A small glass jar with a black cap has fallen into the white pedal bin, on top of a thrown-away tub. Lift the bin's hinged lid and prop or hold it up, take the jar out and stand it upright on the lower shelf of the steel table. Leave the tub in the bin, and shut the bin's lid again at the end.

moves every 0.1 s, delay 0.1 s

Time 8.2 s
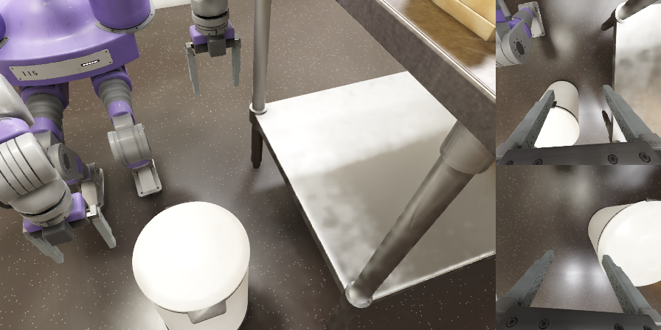C552 R427650316500600500594500534080e374526377 L481627405500600500594501534080e424495445

hold
R500503500 L500503500
R500509499e501508498 L500509499e501508498
R500515499e500514498 L500515499e500515498
R500517500e500515498 L500517500e499517498
R500512501e501510499 L500512501e501511498
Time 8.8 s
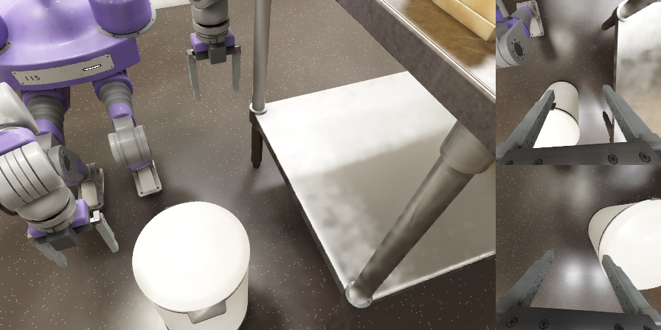C552 R427656316500600500594500534080e374531376 L481634405500600500594501534080e425500443

hold
hold
hold
L500501500
hold
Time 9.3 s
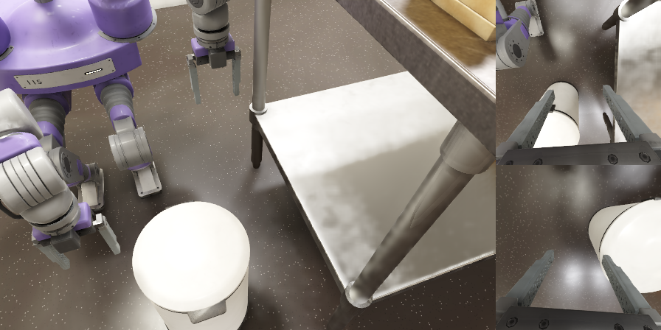C552 R427657316500600500594500534080e374532376 L481634405500600500594501534080e425501443

R500501500500500499500
R502501498500501498500
R506501496501501495496
R511502493502502491500
R515504491503502487494
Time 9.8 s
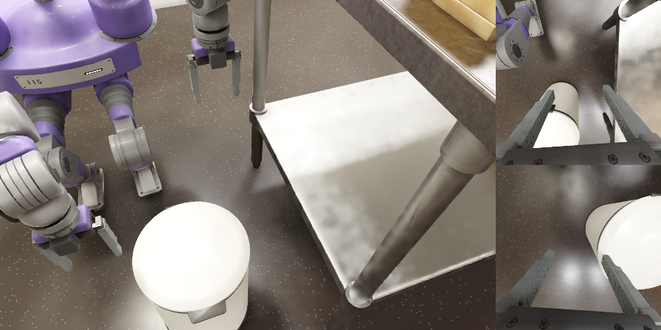C552 R429657314507600502594493532076e374533375 L481634405500600500594501534080e425501443

R518504489503503484500
R519504487504504483496
R519504487504504482500
R519504487503503482496
R519503487503503482500
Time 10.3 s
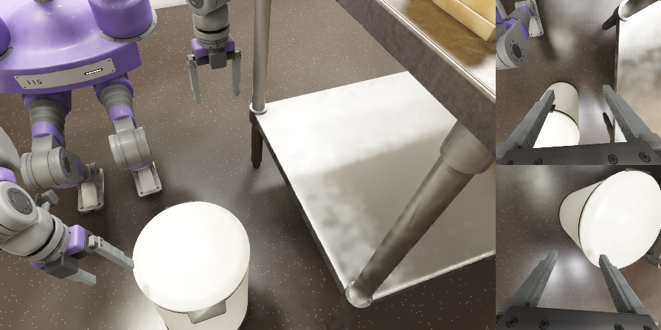C552 R439660308537592507589462525065e372538369 L481634405500600500594501534080e425501443

R519503487504504483497
R519503487504504483500
R519503487503503482496
R518502486503504482500
R518502486504504483496
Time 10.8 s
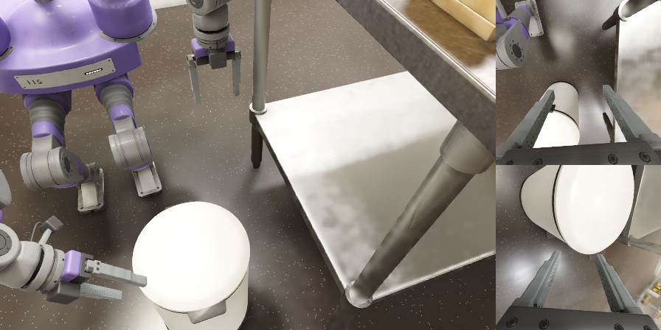C552 R451661300567573510572432514054e371549362 L481634405500600500594501534080e425501443

R519502487504503483500
R519504487503503482497
R522508487503504482500
R524513489503504485500
R523518493502502490500
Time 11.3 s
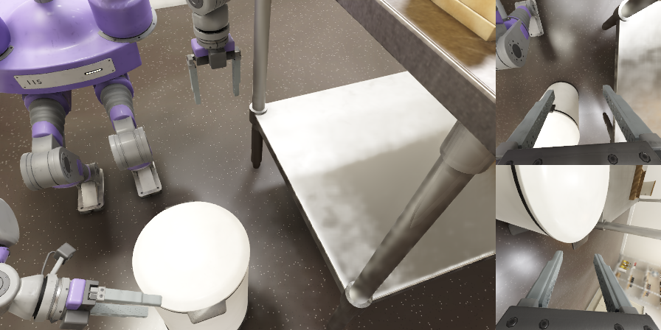C552 R462666294586550509550413506051e372567357 L481634405500600500594501534080e425501443

R519517497501501494500
R513513499
R507508500
hold
hold
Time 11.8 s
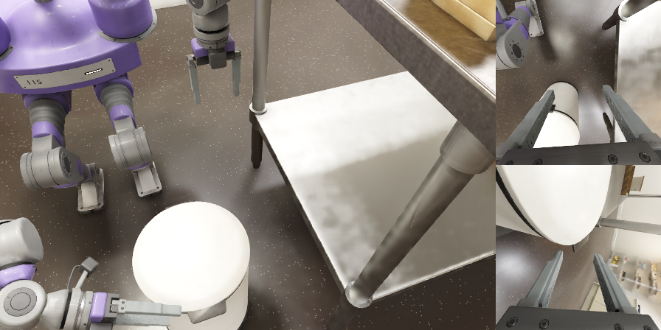C552 R467670294588547509547412505051e375576356 L481634405500600500594501534080e425501443

hold
R503502500500500500497
R507504500500500500492
R513507501
R519509502500500500487
R524509502499499500500
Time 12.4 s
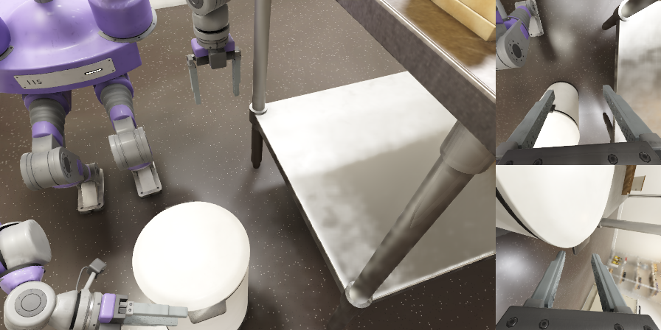C552 R472673294588547509547412505033e377581357 L481634405500600500594501534080e425501443

R524506503497498499494
R515491503493495498500
R507475505488492497500
R501466506485490497500
R498464508485489496497
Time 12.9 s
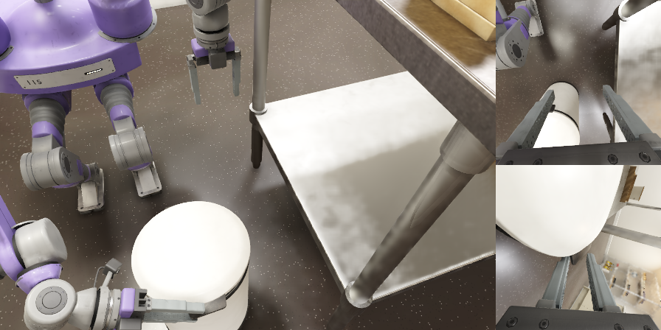C552 R478664297588545512541413527024e379578358 L481634405500600500594501534080e425501443

R497464509485489496500
R496465510484490496500
R495465513484490496500
R494466515484489496497
R494468517484489497500
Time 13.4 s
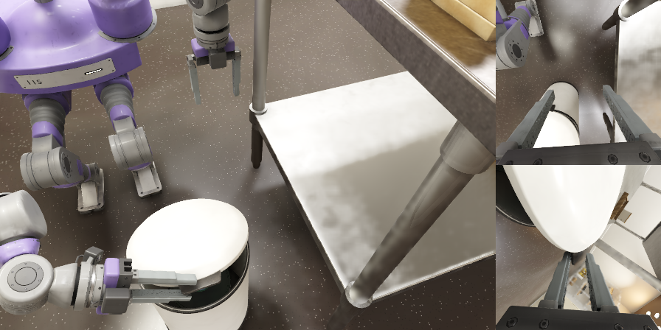C552 R476646303589543517526423558021e377560361 L481634405500600500594501534080e425501443

R493469518485489497500
R492469520485489497500
R492469522484489496496
R491471525484490496500
R491472527485490497500
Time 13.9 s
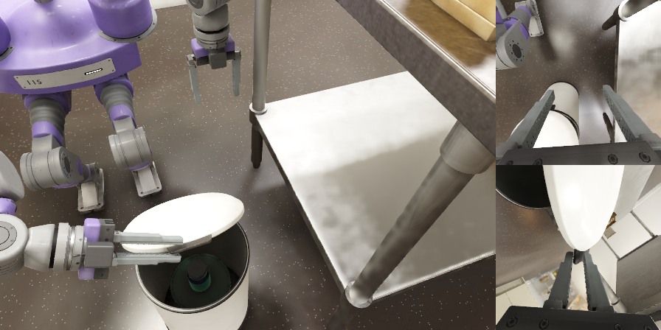C552 R471630315588543521508443582017e373542367 L481634405500600500594501534080e425501443

R490474529485489497500
R489475532484489497496
R488477535484489497500
R487479537485489497500
R487482538485489498500
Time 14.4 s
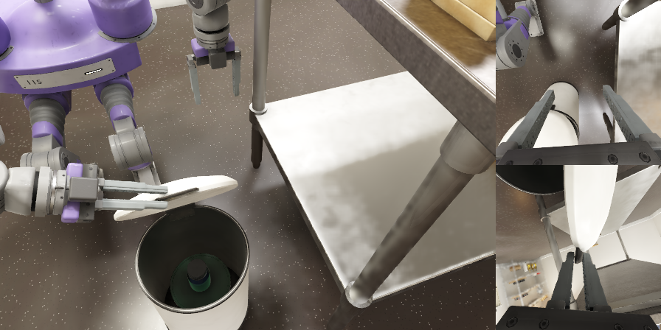C552 R465619331586544525490466593013e367526378 L481634405500600500594501534080e425501443

R487485538485490498500
R487488536487490498500
R488492534488491498500
R490495530490493499500
R491497527491494499500
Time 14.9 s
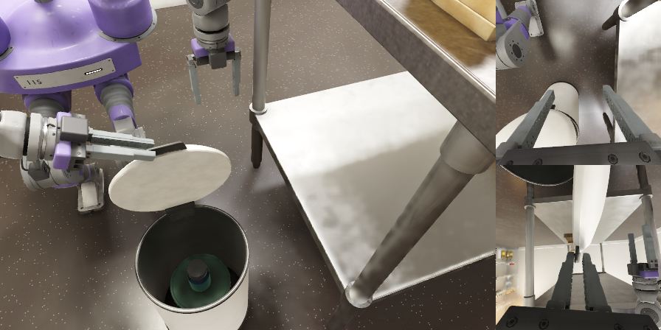C552 R458613349583548528474489596013e361515389 L481634405500600500594501534080e425501443

R492498523492494499500
R493499520494495499500
R494500516495496500500
R495500513496497500500
R497500509497498499500
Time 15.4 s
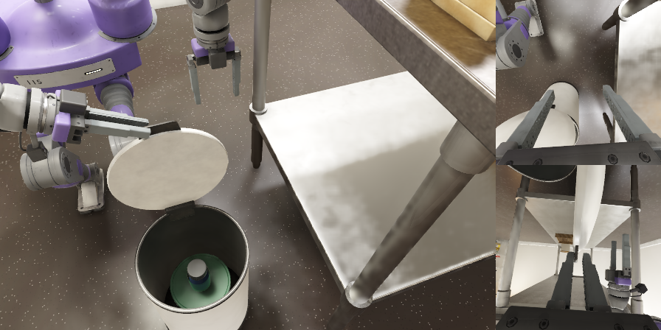C552 R454612360582550529465501594013e358511394 L481634405500600500594501534080e425501443

R498500506
R500500503499499500500
R500500501
hold
hold
R497498498500500500504
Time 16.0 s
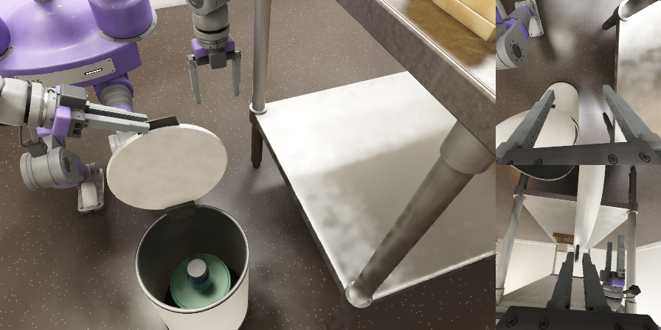C552 R454612361581550529464503593013e357510394 L481634405500600500594501534080e425501443

R492496497501501500520
R484492494502502501500
R478489491503504502513
R481493490506508504500
R488499490509512506500
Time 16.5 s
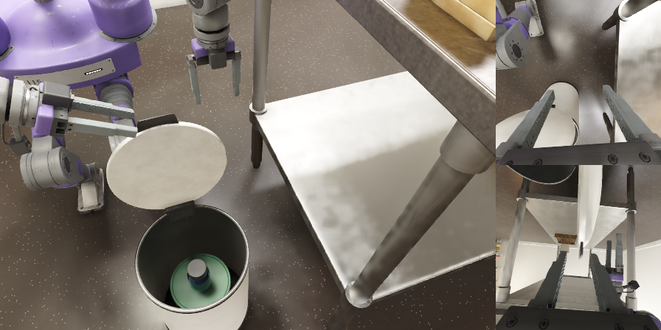C552 R447609358582551527469499595038e353507398 L481634405500600500594501534080e425501443

R493503491511514507500
R495504492511515507504
R495505492510515507500
R496505492510514507500
R496505492511514507500
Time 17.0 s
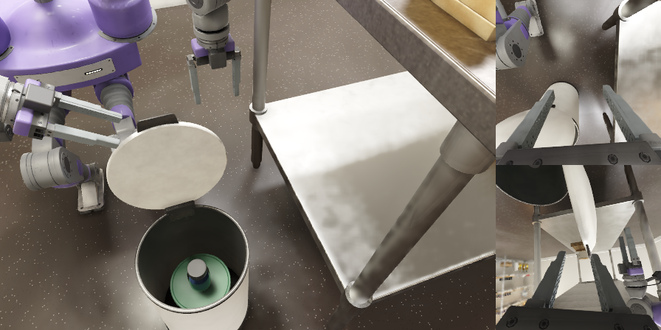C552 R443611353580557516496478597042e351506401 L481634405500600500594501534080e425501443

R496505493511515507505
R495505493511515507500
R495505493510514507500
R495506493510514507500
R495506493511514507504
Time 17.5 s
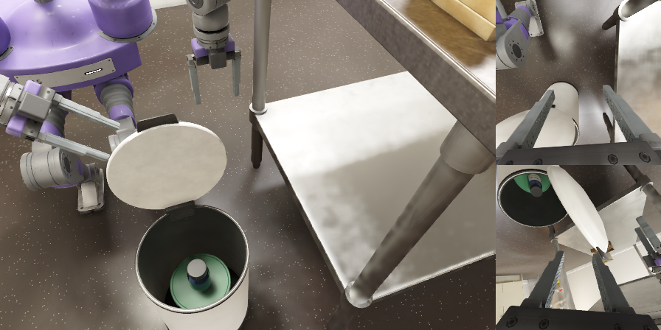C552 R441613349575565508525461589047e349505403 L481634405500600500594501534080e425501443

R495505493511514507500
R495505493511514508500
R495505493511514508500
R495506493510515507504
R496507493510515507500
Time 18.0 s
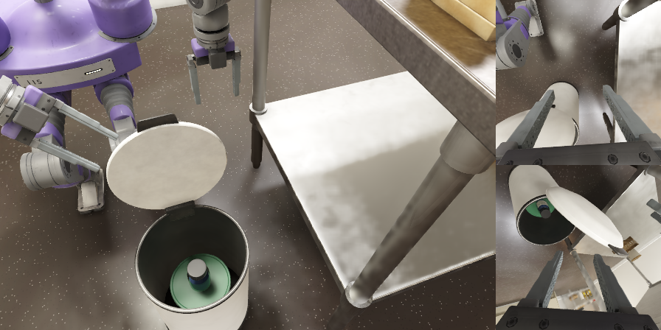C552 R438617345566575502555450567055e349504404 L481634405500600500594501534080e425501443

R497508493511514507500
R499510493511514507500
R500512493510514507504
R501514493510514507500
R502515492511515507500
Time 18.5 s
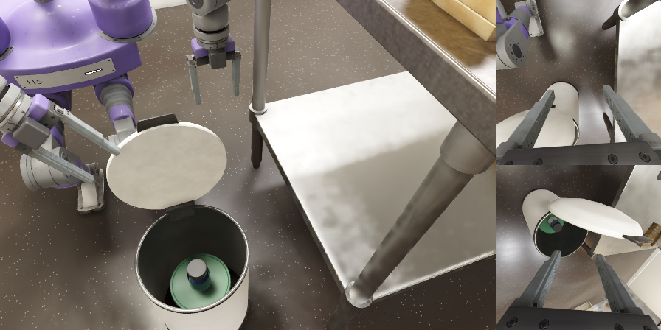C552 R437621342557582501574448543059e353506400 L481634405500600500594501534080e425501443

R504517492511515507500
R506518492511514507505
R508520492511514507500
R510522492511514507500
R512525492510514507500
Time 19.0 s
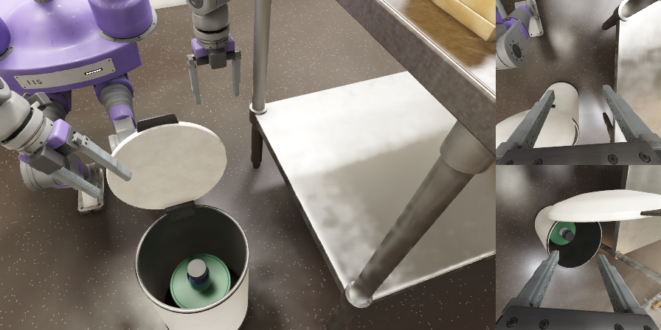C552 R441632337546589505589454507064e361513391 L481634405500600500594501534080e425501443

R513527491510514507504
R515528491511514507500
R516530491511515508500
R518532491511515508500
R520534490511514507504
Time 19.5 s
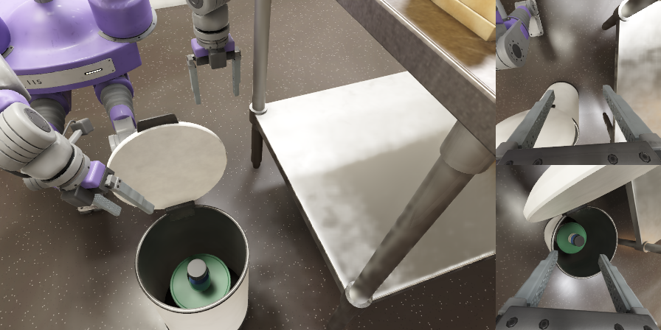C552 R448646333536593511592467478068e373527381 L481634405500600500594501534080e425501443

R522535490510514506500
R522535491510514507500
R521535491511514507500
R521534490511514507504
R520532491510514506500
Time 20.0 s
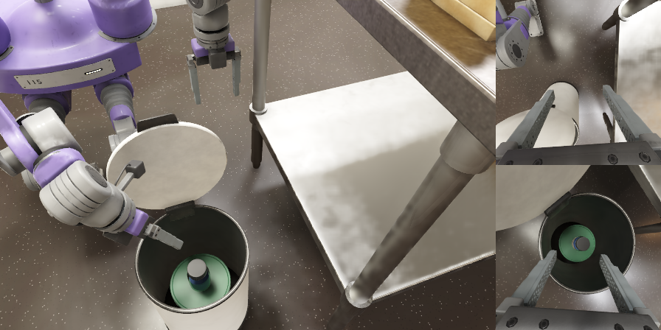C552 R460665328528594522586486450076e385550371 L481634405500600500594501534080e425501443

R518528492508512506500
R513521494506508504500
R508513497504505502500
R504506499
R501501499500501500500
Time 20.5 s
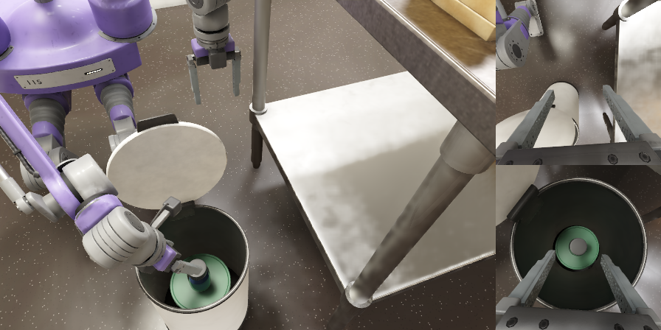C552 R467677325524593529577500436076e390565369 L481634405500600500594501534080e425501443

hold
hold
R501505501
R502512502
R504523504
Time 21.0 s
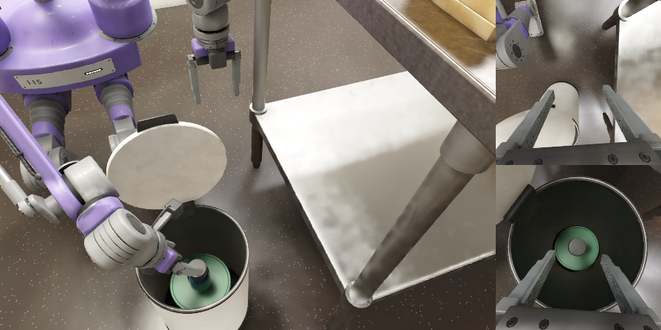C552 R468679325524593529576500436076e391567369 L481634405500600500594501534080e425501443

R505532505
R506538507
R506539507500500500489
R505533506
R503524504500500500485
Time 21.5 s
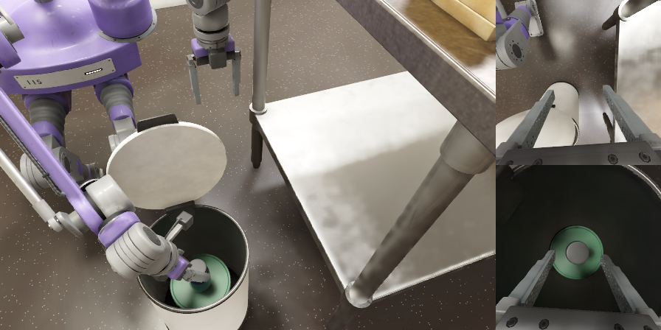C552 R470696328524593529576500436072e394583369 L481634405500600500594501534080e425501443

R502514502
R502508501
R501504501
hold
hold
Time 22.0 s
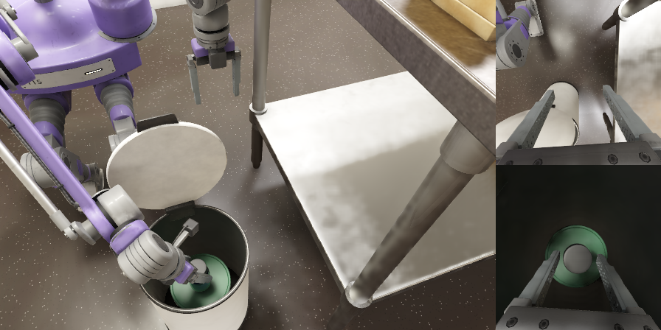C552 R471702329524593529576500436061e394587370 L481634405500600500594501534080e425501443

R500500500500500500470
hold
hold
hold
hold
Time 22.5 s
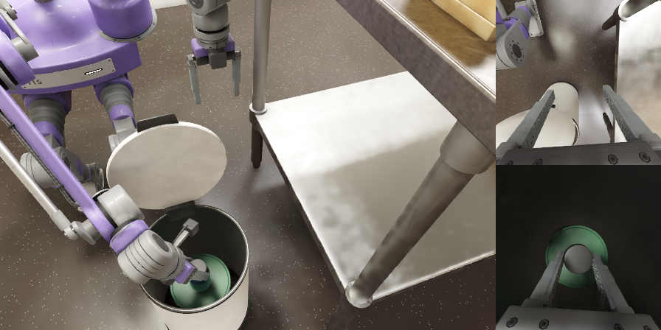C552 R471702329524593529576500436044e394587370 L481634405500600500594501534080e425501443

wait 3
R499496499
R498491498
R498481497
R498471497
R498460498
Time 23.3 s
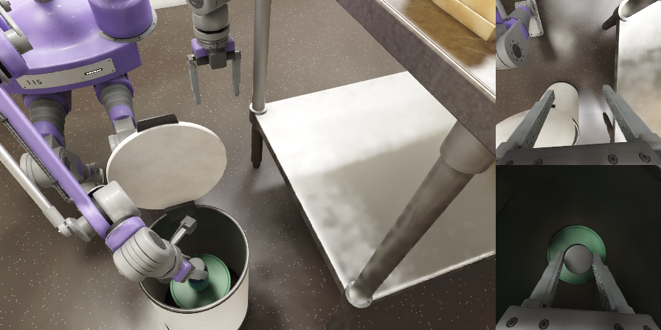C552 R470692328524593529576500436045e393580369 L481634405500600500594501534080e425501443

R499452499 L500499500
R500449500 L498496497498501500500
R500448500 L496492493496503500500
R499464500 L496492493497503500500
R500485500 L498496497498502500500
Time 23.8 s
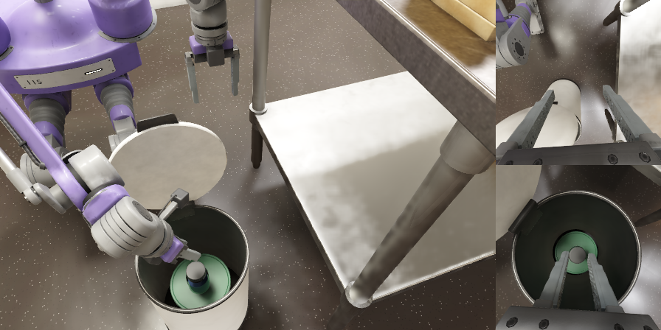C552 R470670328524593528577500436031e390560371 L480632403500600496595502531080e422500445

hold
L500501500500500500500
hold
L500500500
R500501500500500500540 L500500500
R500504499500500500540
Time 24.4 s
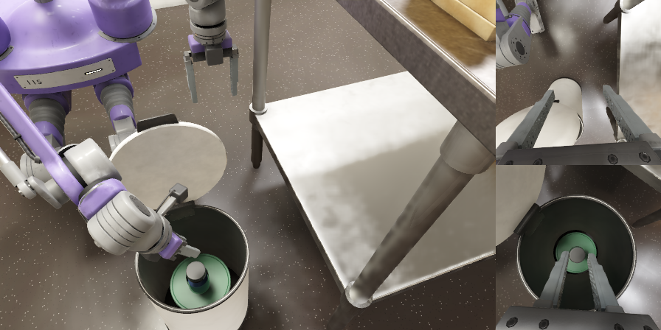C552 R470669328524593529576500436031e390560371 L480632403500600496595502530080e422500446

R499509498499500501540
R498518497498500502540
R498526497497500502500
R498533496497500502500
R498536497498500502500
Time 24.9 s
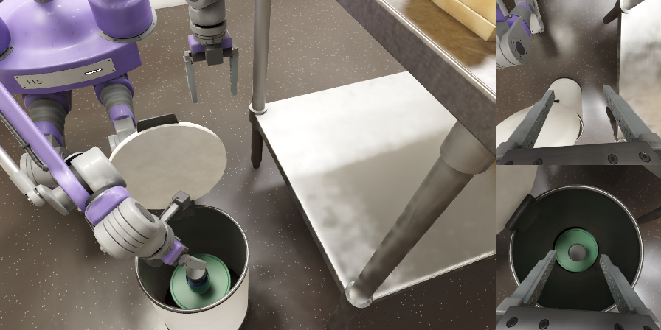C552 R469680326522594525577500436076e392567370 L480632403500600495595502530080e422500446

R500541499498500502500
R502543502499500502489
R504537504
R503528504500500500485
R502518503
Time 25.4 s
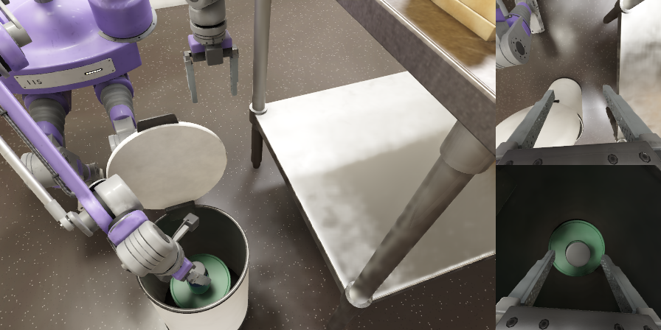C552 R470699327520595524576501436076e395584370 L480632403500600496595502530080e422500446

R502510502
R501505501
hold
hold
R500499500500500500470
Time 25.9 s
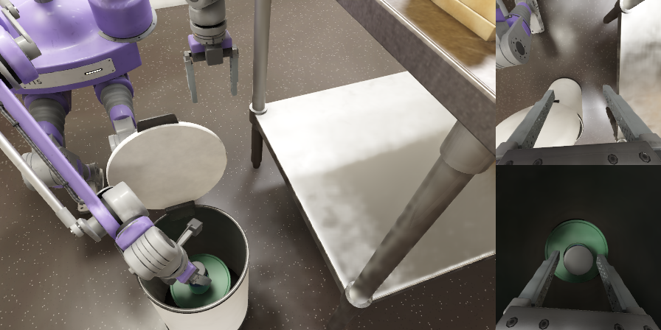C552 R471703328520595524576500436061e395587370 L480632403500600496595502530080e422500446

hold
hold
hold
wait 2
R500496499
R499491499
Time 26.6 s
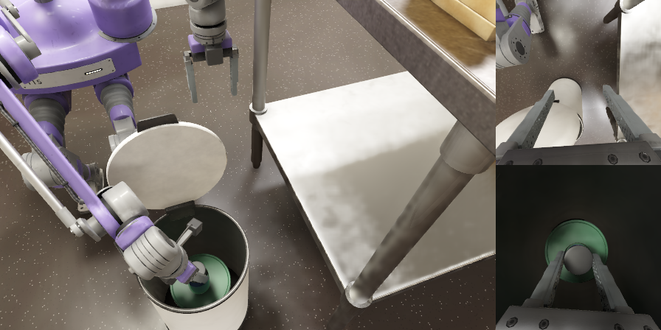C552 R471702328520595524576500436044e395587370 L480632403500600496595502530080e422500445

R498481498
R497471497
R498459498
R499451499
R500448500 L500497497498501500500
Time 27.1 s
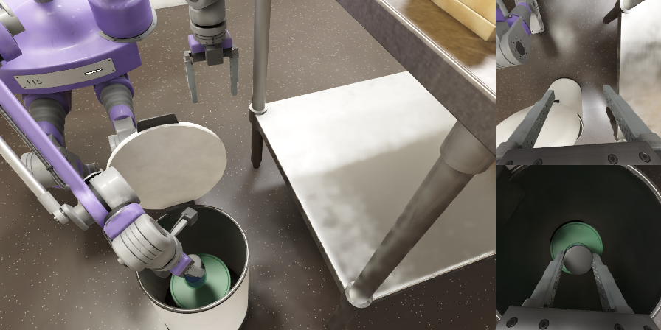C552 R470682327520595524576500436044e393571370 L480632403500600495595502530080e422500445

R500448500 L499493493497503500500
R500448500 L498486486494506500500
R500447500 L497481479491508500500
R500447501 L496476473488510500500
R500448503500499500500 L495474470487512500500
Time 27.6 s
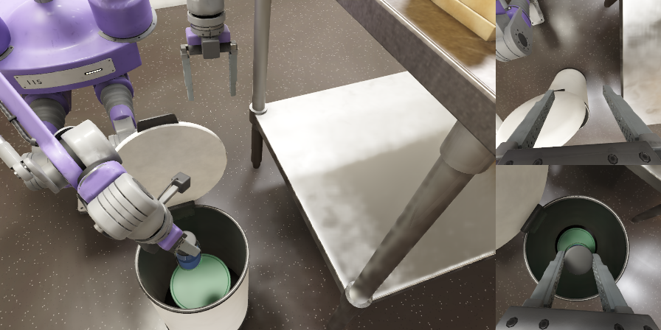C552 R470654327520595524577500436044e389551374 L479622392498598480599505516080e416499451

R500449506500497500500 L495473468486512501500
R500449508500496500500 L495474467486512501500
R500449510500495500500 L494475466486512500500
R500449513500494500500 L494475465486512500500
R500449514500493500500 L493476464486512501500
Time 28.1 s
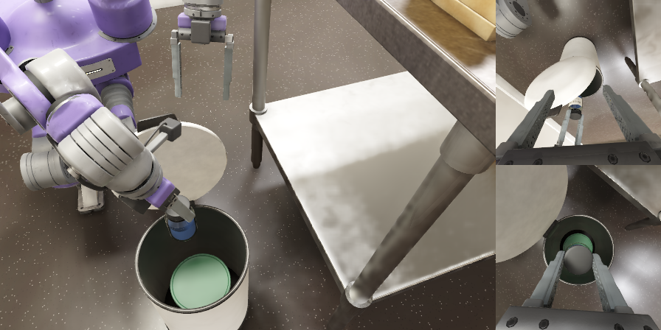C552 R469629332518595525581500442044e384536380 L476610376492591460600506495080e412499454

R500450514500493500500 L493477463486512501500
R499450514500493500500 L493479463486512500500
R499451514500493499500 L493480462487511500500
R500454513500494499500 L493483463488510500500
R500460512501495500500 L493486467489510501500
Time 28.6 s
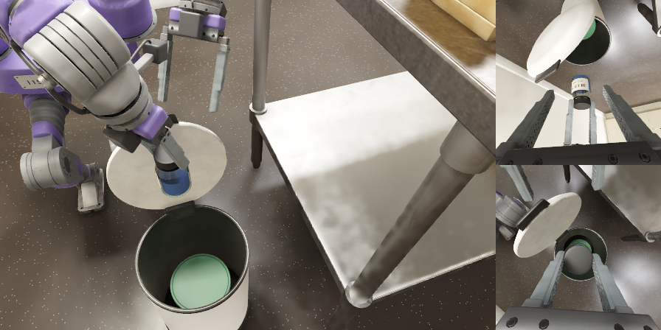C552 R469603339515595527588499453044e379526386 L473599356482580442596502473080e417499451

R500471509501496500500 L495491477492507501500
R500482505500497500500 L497495485495504500500
R500492502 L498497493497502500500
R500497501 L499499498
R500500500
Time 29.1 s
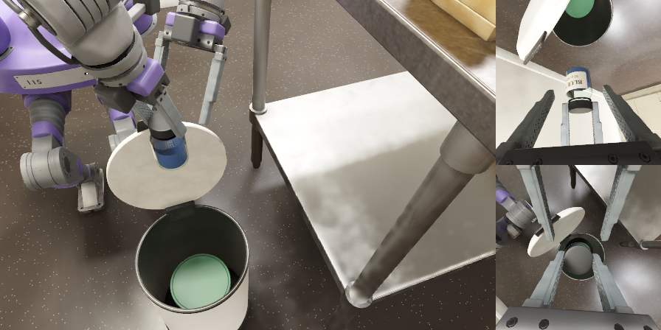C552 R469594341513595528590500456044e379525388 L472596349477574437594500465080e420499448

hold
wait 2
L499503497
L498507494500500500496
L496513489
L494518485500500500496
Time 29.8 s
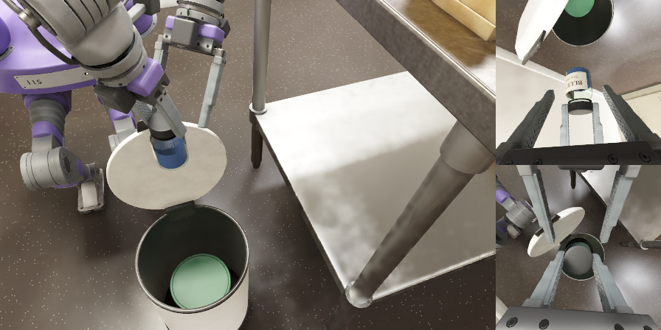C552 R469594341513595528590500456044e379525388 L471598347477574437594500465076e422500447

L493520483
L494519483
L495515487
L496510492
hold
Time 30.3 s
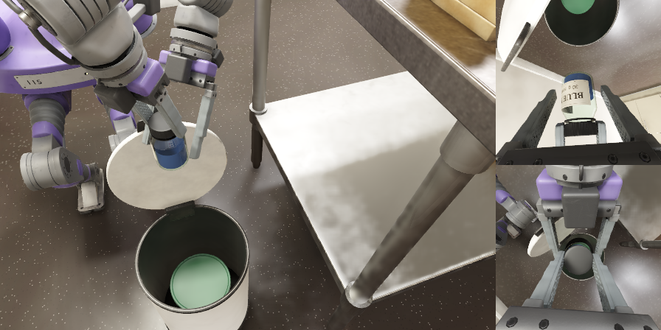C552 R469594341513595528590500456044e379525388 L468608339477574437594500465074e428502440

L500501499
L500500500500500500467
hold
hold
hold
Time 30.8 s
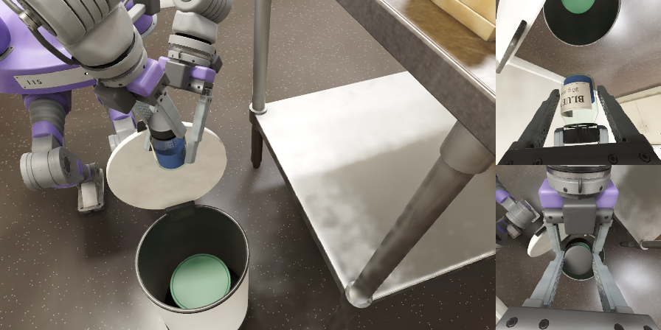C552 R469594341513595528590500456044e379525388 L468608339477574437594500465053e428502440

hold
hold
R500500500500500500526
hold
hold
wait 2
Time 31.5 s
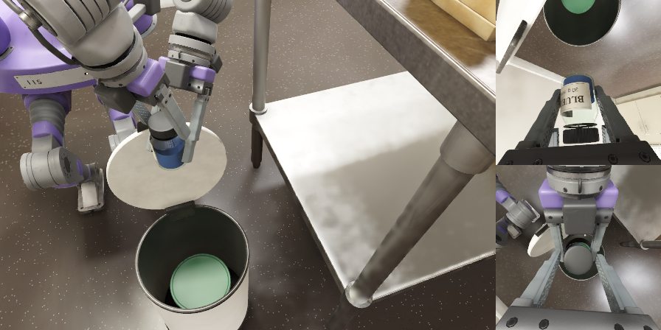C552 R469594341513595528590500456070e379525388 L468608339477574437594500465053e428502440

hold
R500498499
R499494498
R497487497499499499500
R495479495498497498500
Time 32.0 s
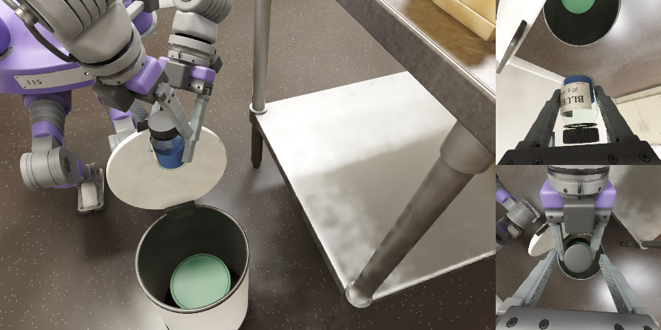C552 R468590340514595527590499457070e378524388 L468608339477574437594500465053e428502440

R493480495495493496500 L503501500500499500500
R492490498492488494500 L508505500500497500500
R492500501491486492497 L518511499500493500500
R493504503491486492500 L529518499500488500500
R493506503490486492500 L539524499500485500500
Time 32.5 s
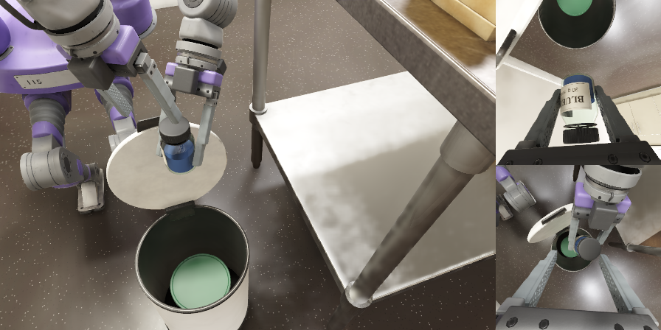C552 R464587340520596518596484477067e371517392 L475613338483574435597500475053e431503436

R493506503490485492500 L544528500500483499500
R493506503490485492497 L547529500500481499500
R493505503490485492500 L547529500500481500500
R493505504491485492500 L548530500501481500500
R493505504491486492500 L548530500501481500500
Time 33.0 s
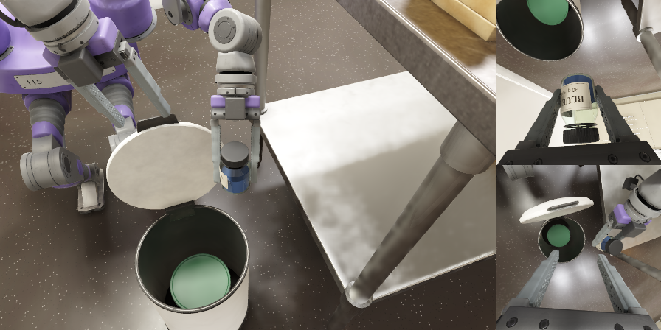C552 R461590342531595508594468508064e361509399 L500628339505574433600501508053e444511425

R493505503490486492497 L548530500500481499500
R493505504490486492500 L547529501500481499500
R493505504491485492500 L547529501500481500500
R494505504491485492500 L547529501500481500500
R494505504490486492500 L547530502501481500500
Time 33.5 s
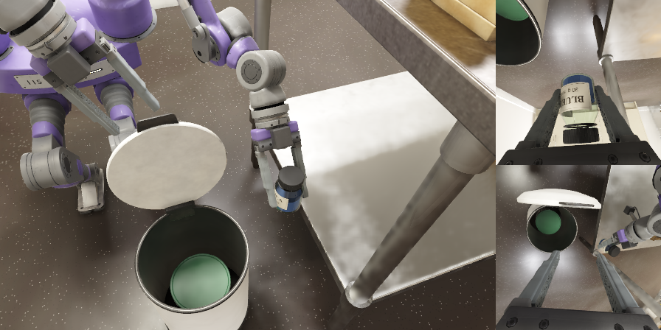C552 R457593344546589502580458542061e353505405 L528646339530574440589501545053e457524415

R493505504490486492500 L547530502501481500500
R493504504491485492496 L547529502500481499500
R493504505491485492500 L547529502500482499500
R493504505490486492495 L546529502500482500500
R493505505490486492500 L546529502500481500500
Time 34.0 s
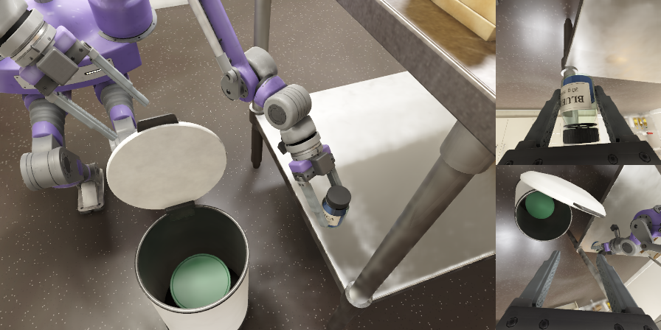C552 R453595346559581500559457568056e347502409 L553662341548574453569500572053e469540408

R494505505491485492500 L544529502500482500500
R493505505491485492500 L541528502500485500500
R493504506490485492497 L538526503500488500500
R493504506490485492500 L534525503500492499500
R493504506490485492500 L529522502500495499500
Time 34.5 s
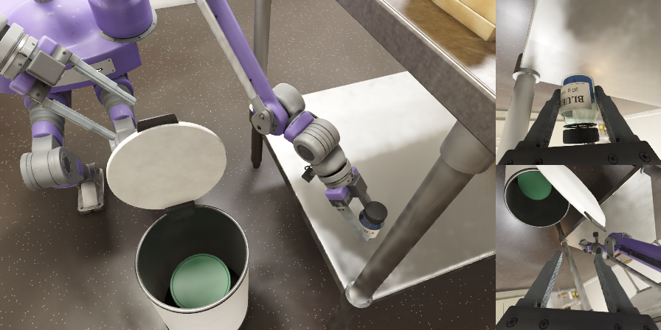C552 R450598349569572504534462586053e345502410 L572676343557574465552500585053e478560405

R493504505490485492500 L524519502
R493504506491485492497 L518514502500499500500
R492505506491486492500 L512509501
R492505506490486492500 L506505500
R492504506490485492500
